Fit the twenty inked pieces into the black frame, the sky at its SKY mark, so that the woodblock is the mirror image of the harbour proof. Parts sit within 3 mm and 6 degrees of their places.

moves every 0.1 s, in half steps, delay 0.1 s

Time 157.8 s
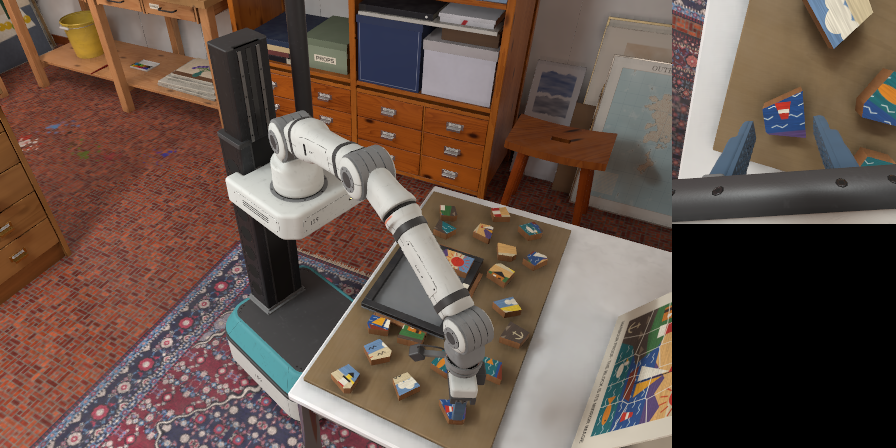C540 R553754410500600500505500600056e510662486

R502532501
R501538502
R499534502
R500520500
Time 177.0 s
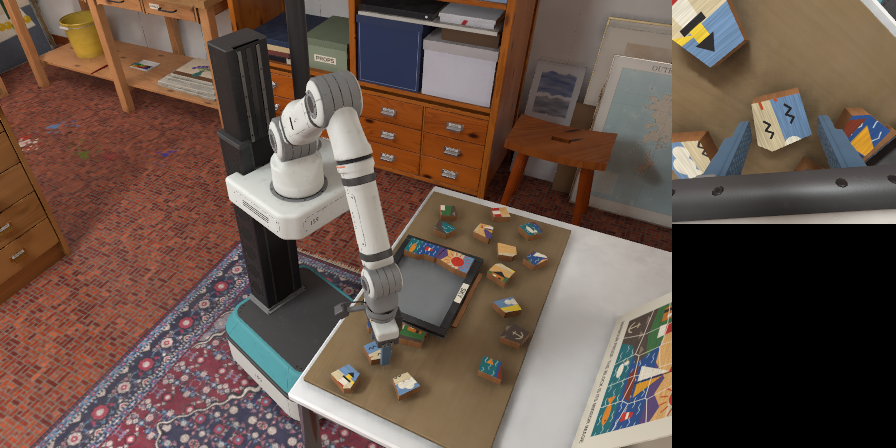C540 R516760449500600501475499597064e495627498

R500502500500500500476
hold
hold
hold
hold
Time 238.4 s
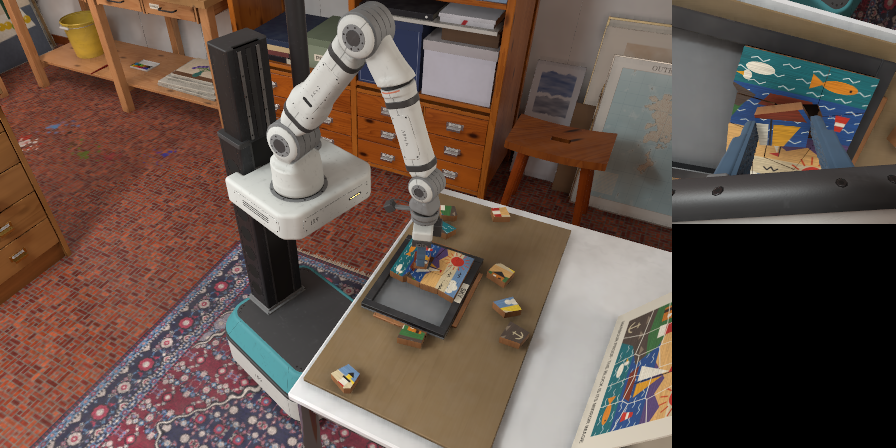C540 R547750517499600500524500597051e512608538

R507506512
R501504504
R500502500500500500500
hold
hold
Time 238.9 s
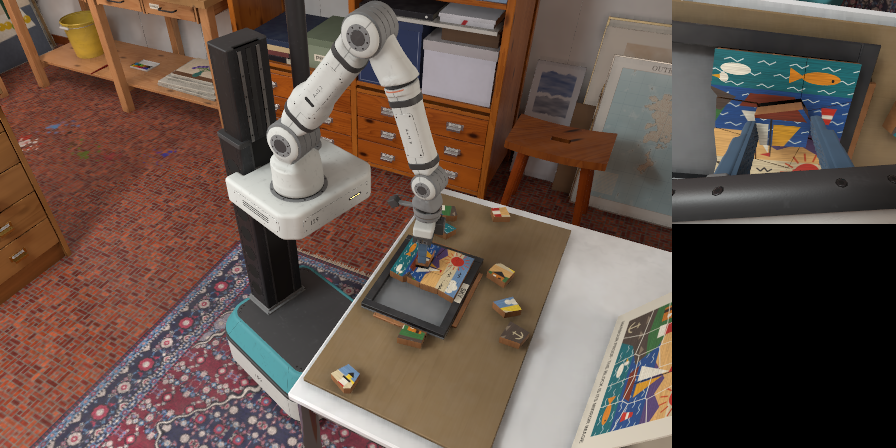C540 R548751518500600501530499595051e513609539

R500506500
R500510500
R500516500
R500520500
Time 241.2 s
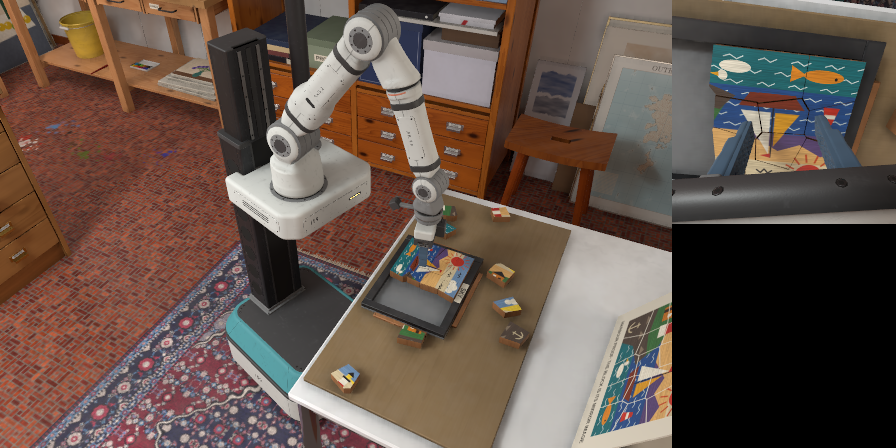C540 R550750517500600501528499596057e514609538

R559492452500482500500
R577500438500478500500
R585502432500474500500
R588504429500472500500
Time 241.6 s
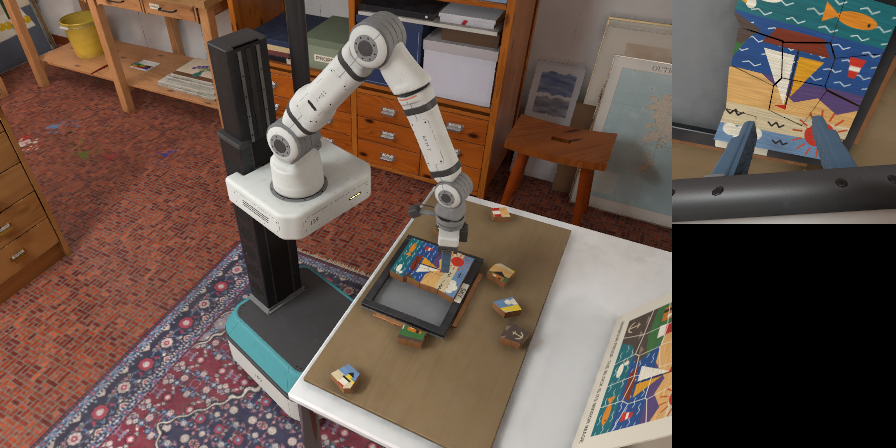C540 R565749505500600501512499599054e519615533

R588506429498472499500
R588510429498472499500
R587514431498474499500
R579516437500476500500
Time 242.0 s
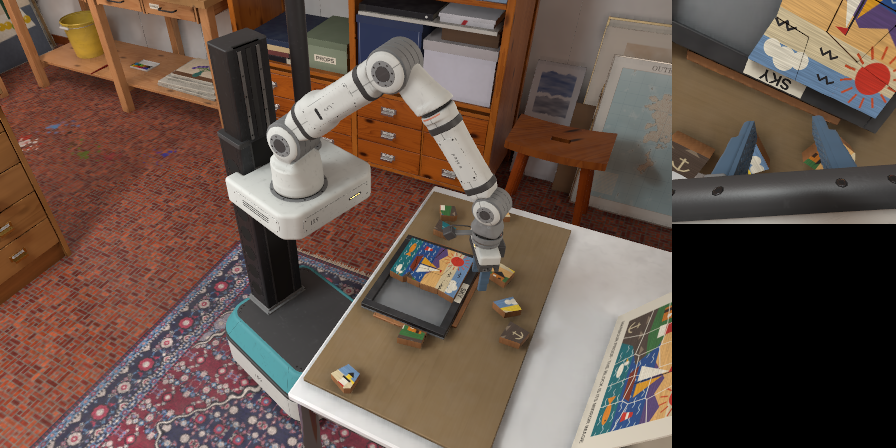C540 R584751490499600501492499600054e528627526

R569514446500480500500
R548510461498486499500
R529508477498490499500
R513506489
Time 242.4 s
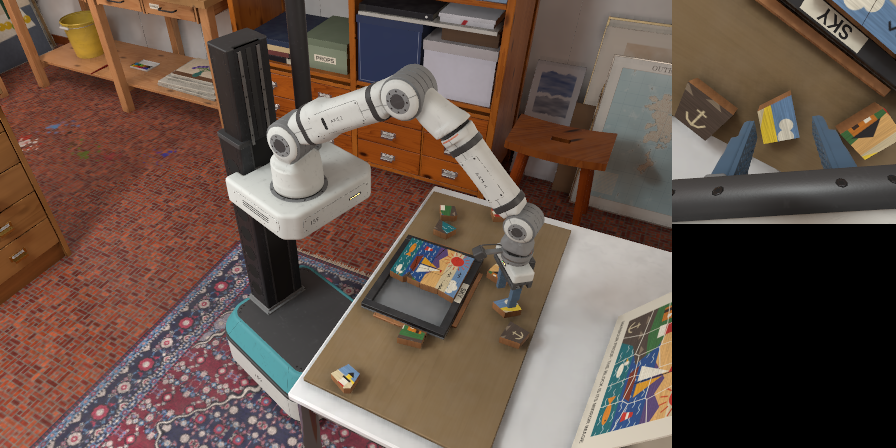C540 R595753481499600501479499598054e534638522

hold
hold
hold
R500516500
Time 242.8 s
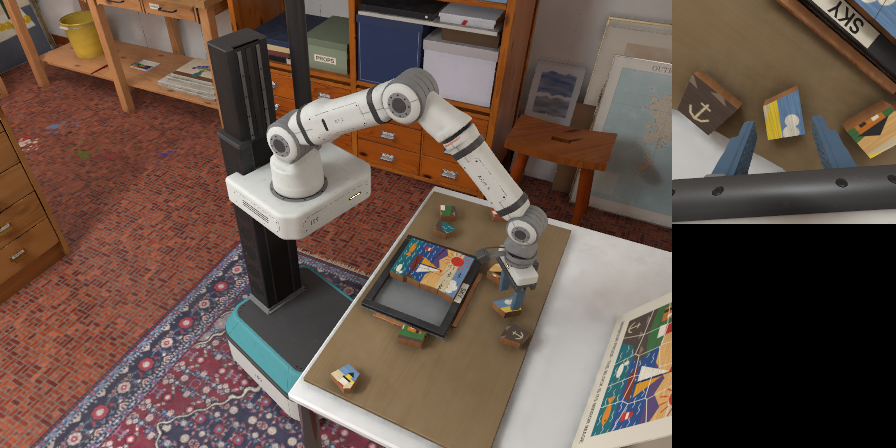C540 R595753481499600501480499598054e534638521

R500532500
R500540500
R500534500
R500520500
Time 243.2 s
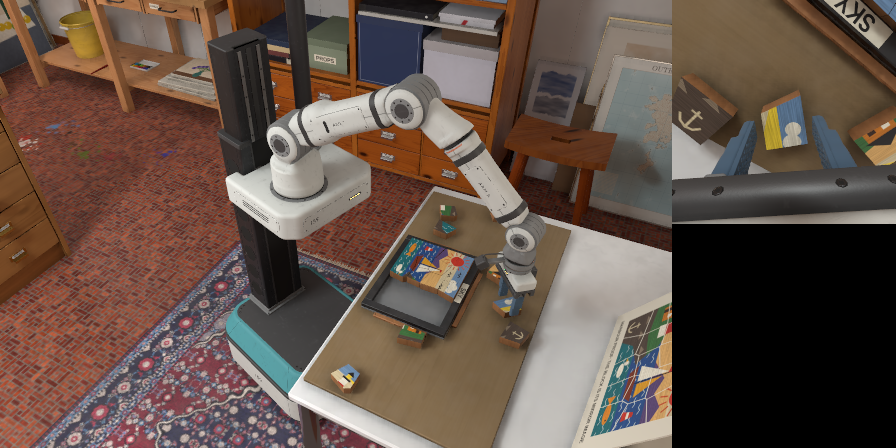C540 R595760481499600501480499598054e536642520

hold
hold
R499502502500500500476
hold
R500502500
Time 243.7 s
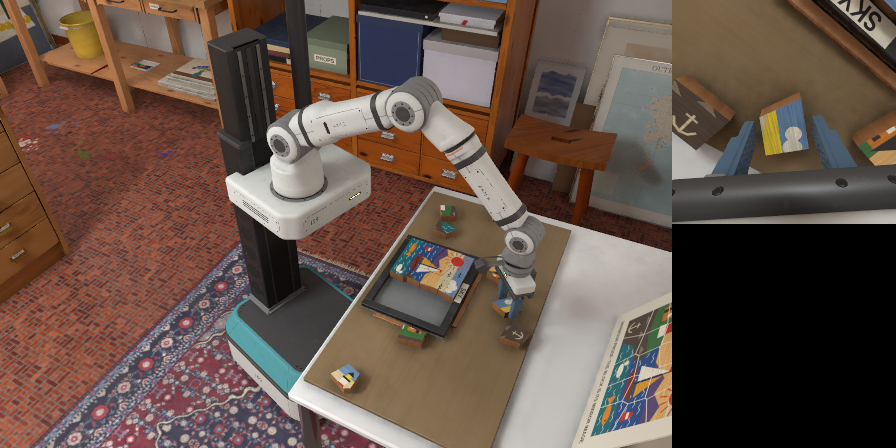C540 R595761481499600501480499598051e536643520

hold
hold
hold
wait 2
R500484500
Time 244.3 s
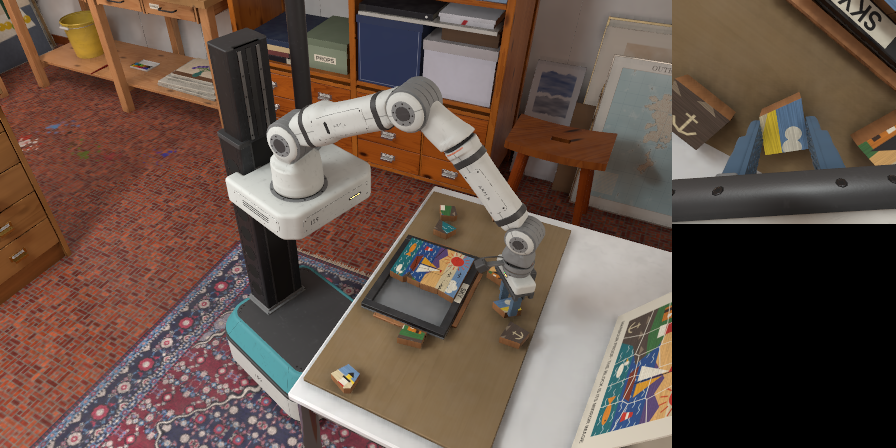C540 R595760481499600501480499598041e536643520

R498464499
R496446501500504500500
R492446500500512500500
R480464497500530500500
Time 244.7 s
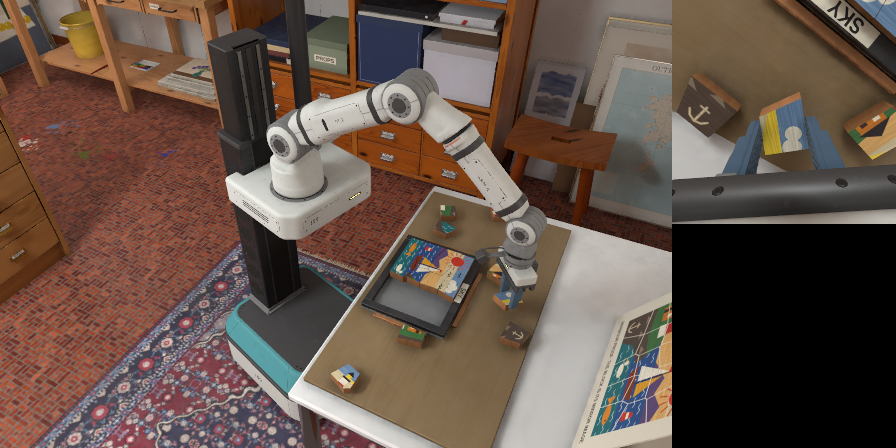C540 R594750480499600500486499599041e533636522

R466486495500550500500
R452498493500570500500
R444500491500586500500
R439500489500592500500
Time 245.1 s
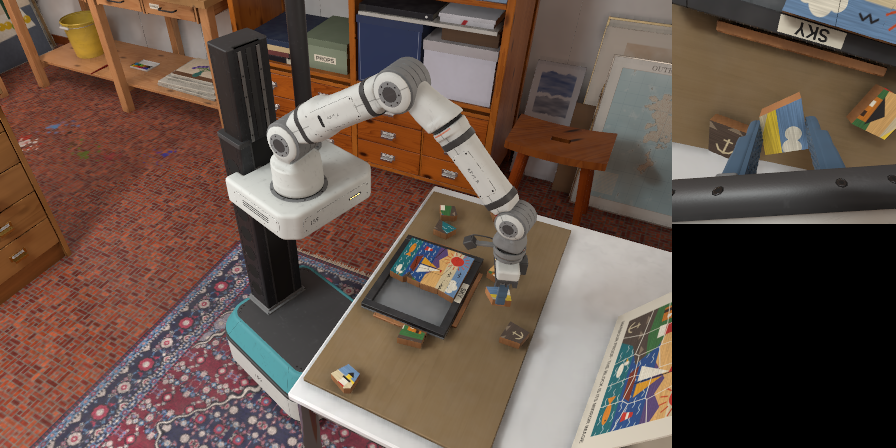C540 R583749479499600500540500592041e528631521

R436502491502594501500
R436502491502594501500
R438502491500596500500
R436504491499596502500
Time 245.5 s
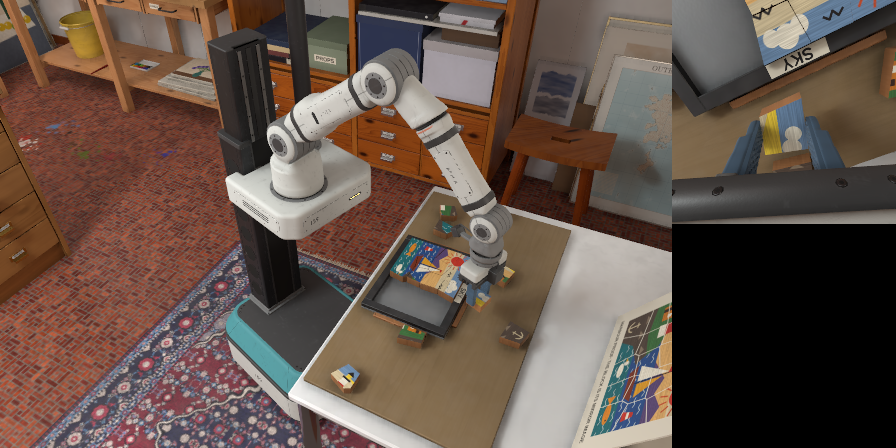C540 R572749477500600501585500552041e521625520

R438506491499594502500
R437510489500594500500
R439510489500594500500
R442512491500586500500
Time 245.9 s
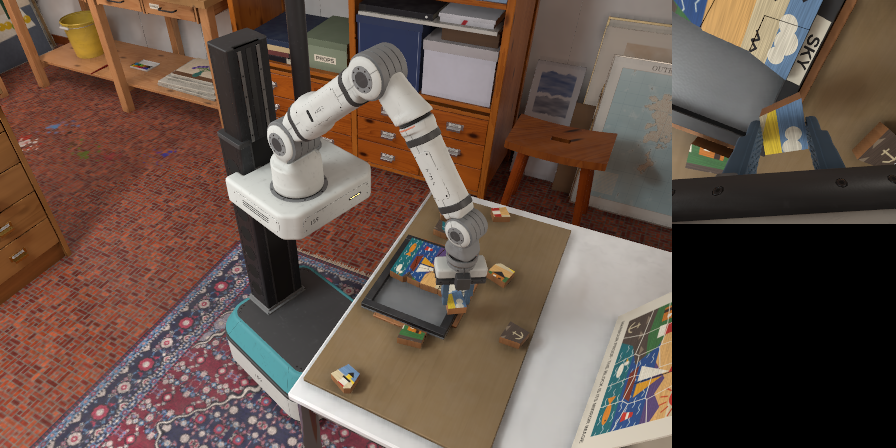C540 R558750475500600501599500485041e515622518

R452512493500574500500
R466510495500552500500
R478508498500532500500
R490504499500516500500
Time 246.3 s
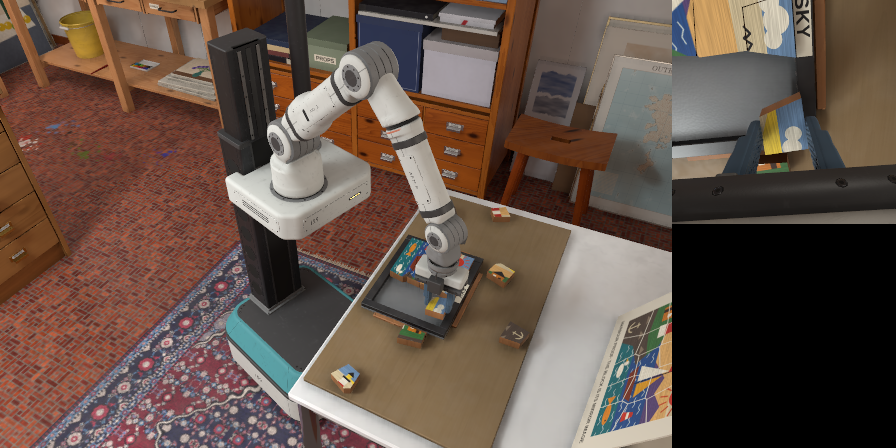C540 R551752474500600501585500447041e512621516

R498502499
hold
hold
R499506502
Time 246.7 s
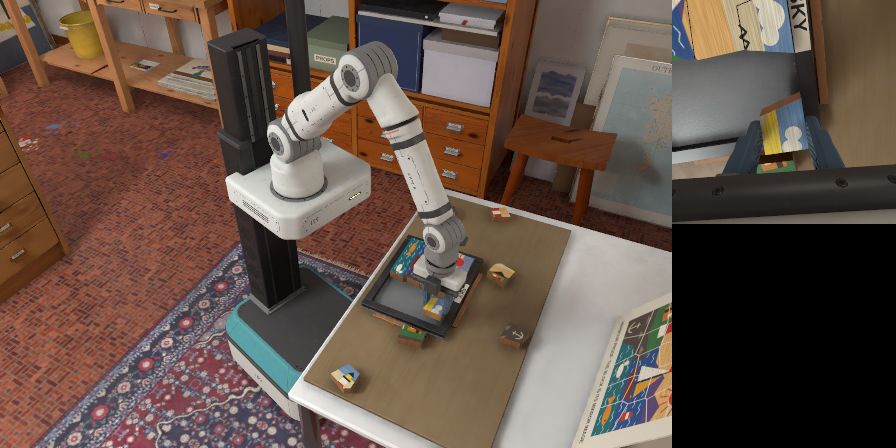C540 R550752474500600501584501445041e512621516

R499510502
R500518500
R500524500
R501526498
